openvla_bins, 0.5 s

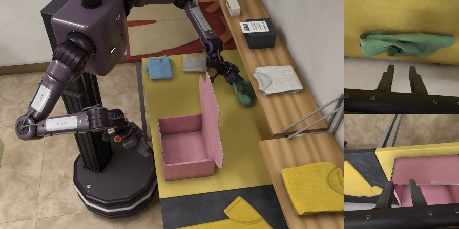R -106 144 1508, 53 62 58, -7 -65 75, 31. L 347 -162 1886, 71 39 58, -13 -74 66, 30. Base. Camera 1397, -1 -66 -75

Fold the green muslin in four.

128 128 128 128 128 128 71 165 143 124 128 117 111 69 128 128 128
